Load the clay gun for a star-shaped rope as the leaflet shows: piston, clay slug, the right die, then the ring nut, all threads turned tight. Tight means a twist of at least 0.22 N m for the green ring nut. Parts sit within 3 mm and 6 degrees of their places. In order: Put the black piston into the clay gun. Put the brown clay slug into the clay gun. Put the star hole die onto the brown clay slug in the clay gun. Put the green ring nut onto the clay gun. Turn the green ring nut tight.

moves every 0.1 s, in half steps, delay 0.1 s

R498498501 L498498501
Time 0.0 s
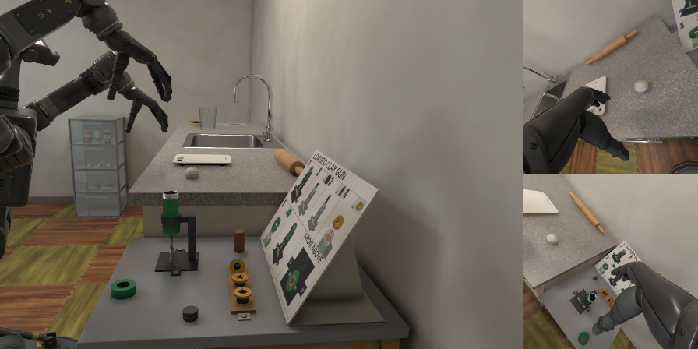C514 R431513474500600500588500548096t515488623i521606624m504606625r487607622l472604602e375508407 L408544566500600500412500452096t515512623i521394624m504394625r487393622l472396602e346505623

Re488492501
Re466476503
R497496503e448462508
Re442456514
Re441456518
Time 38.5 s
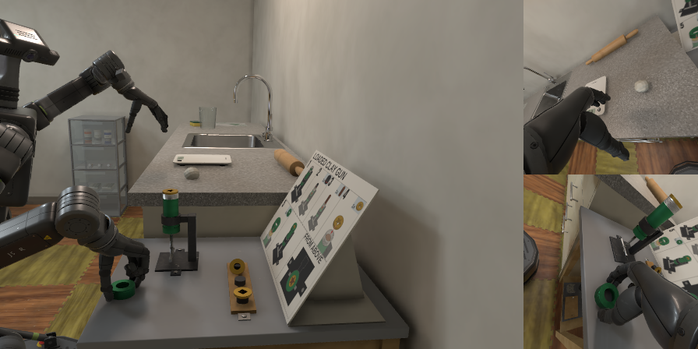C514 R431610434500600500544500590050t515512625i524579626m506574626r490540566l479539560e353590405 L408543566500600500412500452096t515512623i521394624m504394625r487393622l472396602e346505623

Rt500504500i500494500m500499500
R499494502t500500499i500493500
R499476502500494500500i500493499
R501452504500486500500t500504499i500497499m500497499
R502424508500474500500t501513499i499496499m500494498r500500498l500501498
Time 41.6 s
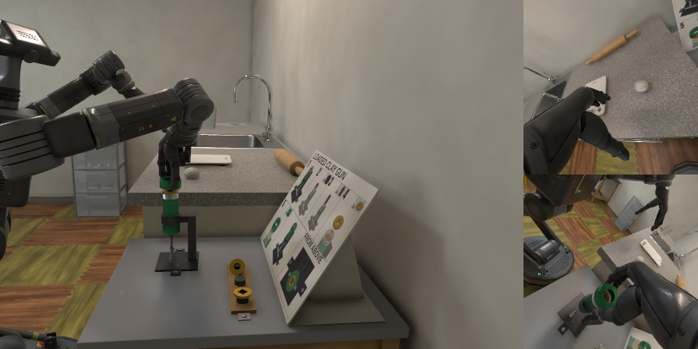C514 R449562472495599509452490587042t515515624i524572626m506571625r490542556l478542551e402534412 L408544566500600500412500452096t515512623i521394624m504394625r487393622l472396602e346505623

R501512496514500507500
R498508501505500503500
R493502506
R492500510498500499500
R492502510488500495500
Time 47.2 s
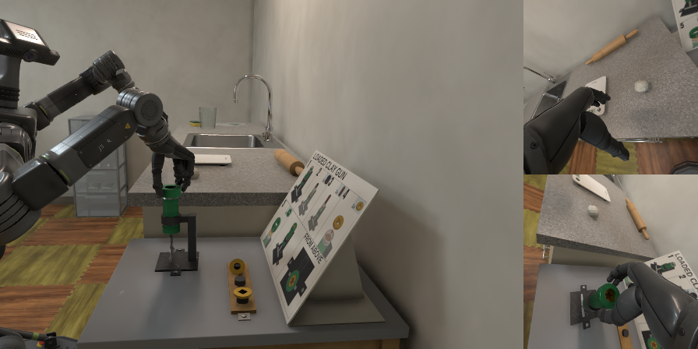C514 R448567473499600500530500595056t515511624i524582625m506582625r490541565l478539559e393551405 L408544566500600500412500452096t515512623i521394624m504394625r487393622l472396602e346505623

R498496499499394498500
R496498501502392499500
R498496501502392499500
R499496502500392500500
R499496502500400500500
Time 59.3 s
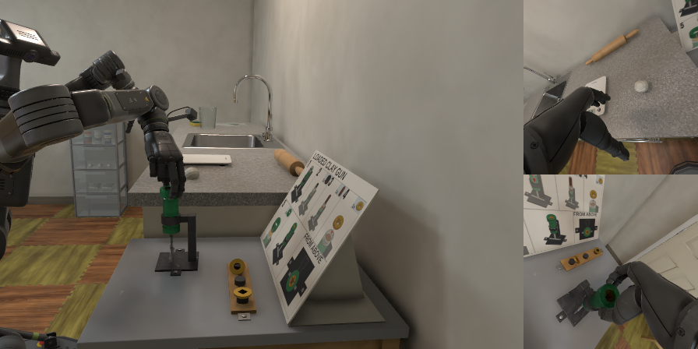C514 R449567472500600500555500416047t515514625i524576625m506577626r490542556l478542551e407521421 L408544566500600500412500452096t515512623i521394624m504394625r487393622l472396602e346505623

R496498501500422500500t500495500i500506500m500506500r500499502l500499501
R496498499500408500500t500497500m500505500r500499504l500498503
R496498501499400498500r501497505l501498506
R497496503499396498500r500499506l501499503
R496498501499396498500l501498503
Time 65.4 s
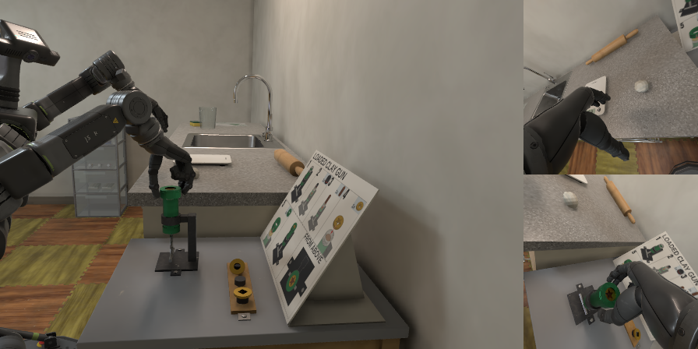C514 R448568472500600499553501585055t515511625i524582626m506582626r490540565l478539559e388551402 L408544566500600500412500452096t515512623i521394624m504394625r487393622l472396602e346505623

R498496501502384499500
R498496501500392500500
R498496501500428500500
hold
R496498501500494500500
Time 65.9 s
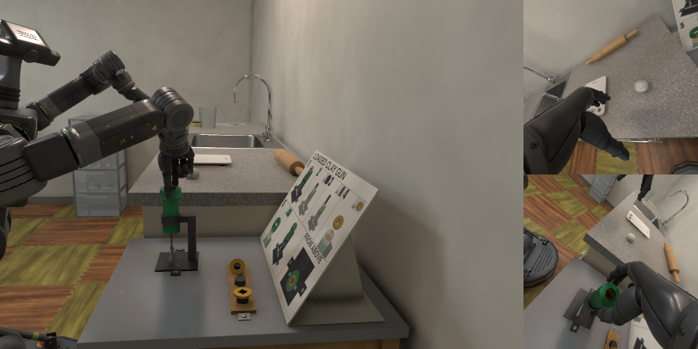C514 R448568472500600500484500599055t515511625i524582626m506582626r490540566l479539559e396543407 L408544566500600500412500452096t515512623i521394624m504394625r487393622l472396602e346505623

hold
hold
R498498501499502498500t500504500i499495500m500494500
hold
R498496501500504500500t500505500i500495500
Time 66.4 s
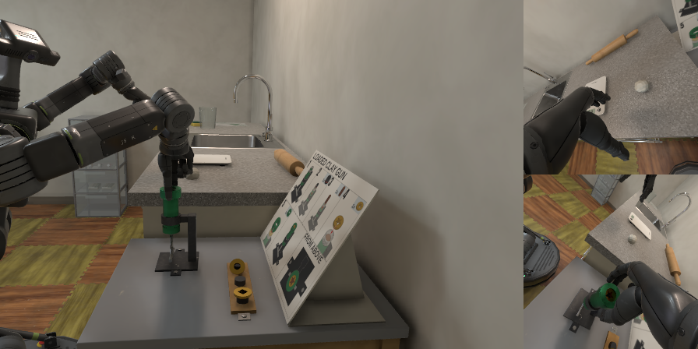C514 R448568472500600500484500599049t515514625i524579626m506578626r490540566l479539559e396543406 L408544566500600500412500452096t515512623i521394624m504394625r487393622l472396602e346505623

R498496501500506500500t500504500i500495500m500494500
R498496501500512500500t500504500i500495500m500494500
R496498501500524500500t500499500i500494500m500499500
R498498501500554500500t500504499i500498499m500497498
R498498499499586498500t501512498i500496499m500494498r500500498l500501498
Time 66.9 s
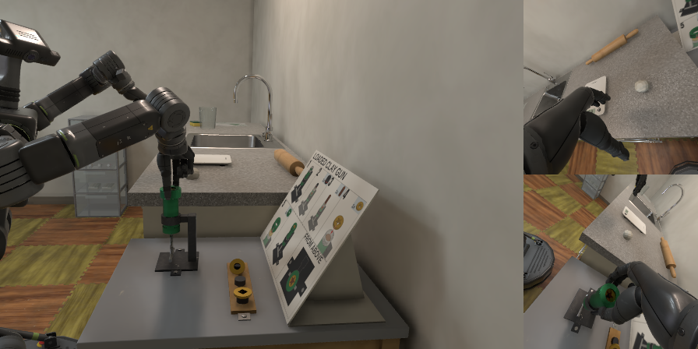C514 R448568472500600500504500600045t515515625i524574626m507576626r490540566l479539559e393545405 L408544566500600500412500452096t515512623i521394624m504394625r487393622l472396602e346505623

R498498499499604498500t502519497i499494499m500491497r500500497l501500497e457546478
R498496501501608498500t502518497i499492499m499490497l501501497
R501496502502606499500t502516497i498491498m499489497r500500497l501501498
R501496502500606500500r500500497l501501498
R500496500500606500500l500500498
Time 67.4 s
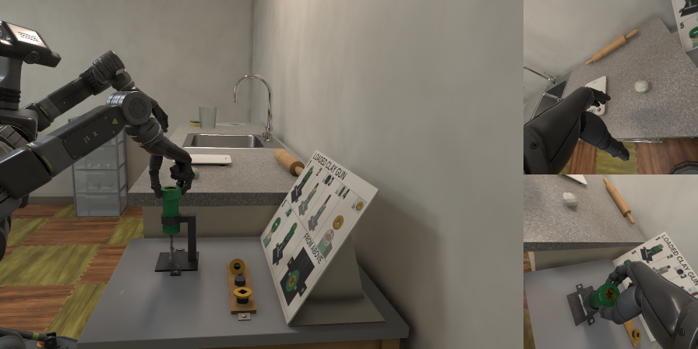C514 R448568472500600500581501558042t516518624i524575625m506575625r490540562l479540556e387552401 L408543566500600500412500452096t515512623i521394624m504394625r487393622l472396602e346505623

R500496500499606498500t500516497r500500497l500500498
R500496500501608498500
R500496500501608498500t499516497r500501497l500501498e555442537
R499496498500608500500e562428545 Le498494499
R498496499500604500500
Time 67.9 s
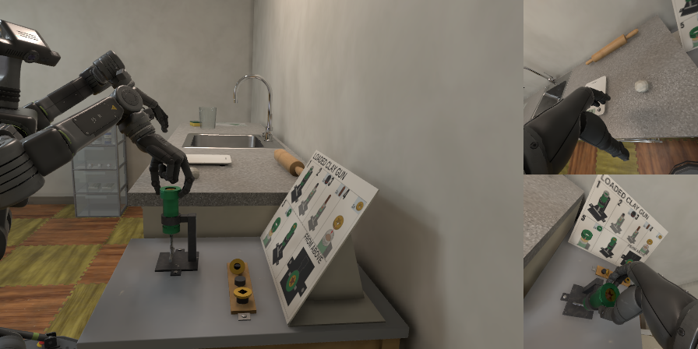C514 R448568472500600500598500479042t516517624i523574625m506575625r490541558l479541553e395544406 L408543566500600500412500452096t515512623i521394624m504394625r487393622l472396602e346505623

R498496499499594498500m500491498r500501498l500501498
R498496501500582500500e539430552
R498496499500568500500e523424546
R497494497500544500500i500493499r499501499
hold
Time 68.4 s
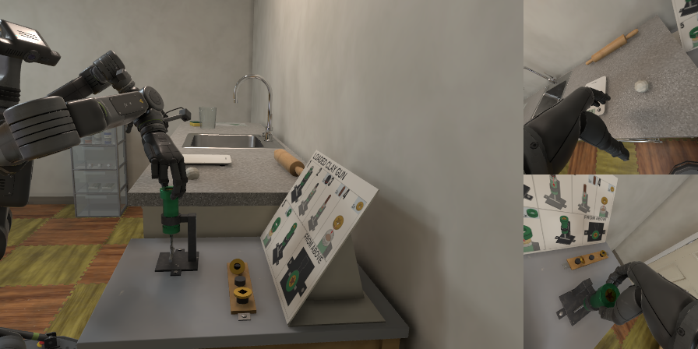C514 R449568472500600500558500418042t515517624i524573625m506574626r490542556l478542551e406524419 L408544566500600500412500452096t515512623i521394624m504394625r487393622l472396602e346504622

hold
Rt500517497i499494499m500492497r500501500
Rt500508499i499497500m500496499
R496496501500496500500t500501500i500501500m500501500r500499500
R496496501500490500500t500499500i500501500r500499500
R496496501500482500500t500499500i500502500m500502500
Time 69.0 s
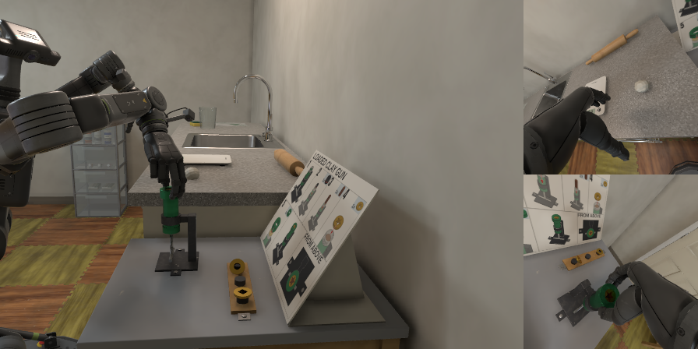C514 R449568472500600500557500418044t516515625i524574625m506575626r490542556l478542551e406524419 L408544566500600500412500452096t515512623i521394624m504394625r487393622l472396602e346504622

R497498503500466500500t499499500i500502500m500502500
R497498503500444500500t499497500i500503500m500504500
R497498503500418500500t499496500i500506500m500506500r500498502l500499501
R496498501500398500500t500497500r500499506l501498505
R496498501499388498500t500499500r500499505l500498504
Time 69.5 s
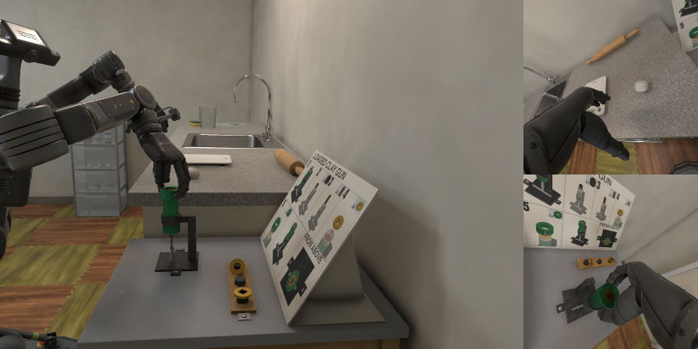C514 R448568472499600500588500453053t515511625i524579625m506580626r490541557l478541551e399536409 L408544566500600500412500452096t515512623i521394624m504394625r487393622l472396602e346504622

R496498501499386498500t500501500l501498504
R496496501500388500500r500500502l500499504
R496496501500388500500r500500502
R496496501502386499500r500500502
R496498501502384499500i500501500r500500502l501500502
